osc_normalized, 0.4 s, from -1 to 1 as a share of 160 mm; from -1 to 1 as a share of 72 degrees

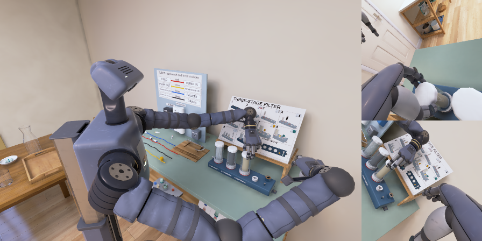R 698 -141 260, 29 31 -91, 22 90 38, 96, tips 15 -12 123, 21 106 124, 4 106 125, -13 107 122, -28 104 102. L 649 159 165, 0 1 -100, 17 98 1, 46, tips 24 -15 124, 24 -77 125, 5 -75 126, -10 -43 56, -22 -42 51. Base. Camera 213 -602 742, 9 91 -41, 99 -12 -3

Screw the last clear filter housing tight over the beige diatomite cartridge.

[0.000, 0.000, 0.000, 0.000, 0.000, 0.000, -1.00, 0.000, 0.000, 0.000, 0.000, 0.000, 0.000, 0.000, 0.000, 0.000, 0.000, 0.000, 0.000, 0.000, 0.000, 0.000, 0.000, 0.000, 0.000, 0.000, 0.000, 0.000, -0.19, 0.003, 0.076, 0.004, -0.002, -0.067, 0.004, -0.003, -0.065, 0.006, 0.000, 0.007, 0.013, 0.002, 0.006, 0.013, 0.000, 0.000, 0.000]
